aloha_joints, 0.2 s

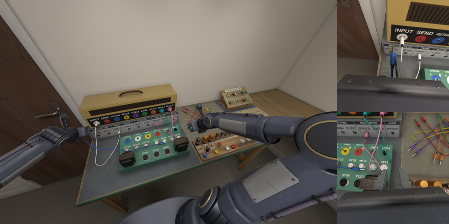R joints 55 3 44 123 -18 17 -11, 455 -288 205, 59 9 -80, 15 -99 0, 28. L joints 63 44 76 102 -94 43 46, 595 331 203, 71 0 -70, 1 -100 1, 12. Torso joints 524. Base. Head -16 41. Camera 53 -23 726, 72 -21 -66, -28 -96 0
[1.103, 0.770, 1.321, 1.778, -1.645, 0.758, 0.795, 0.11, 0.966, 0.051, 0.773, 2.146, -0.323, 0.305, -0.197, 0.25, 0.524, 0.000, 0.000, 0.000, -0.283, 0.715]

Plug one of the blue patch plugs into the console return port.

[1.091, 0.860, 1.228, 1.814, -1.842, 0.714, 0.918, 0.00, 0.967, 0.049, 0.774, 2.145, -0.319, 0.307, -0.199, 0.25, 0.523, 0.000, 0.000, 0.000, -0.280, 0.715]
